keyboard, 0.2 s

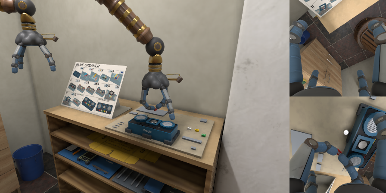R 52 286 732, 3 100 -3, -85 1 -52, 10, tips 0 -14 162, 121 0 175, 0 15 162, -129 0 171. L -568 112 874, 0 100 0, 95 0 -30, 195, tips 0 110 179, 110 0 179, 0 -110 179, -110 0 179. Camera 373, 0 29 96, 100 -1 0

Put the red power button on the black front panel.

R> a11 r2 s15 q17 x10
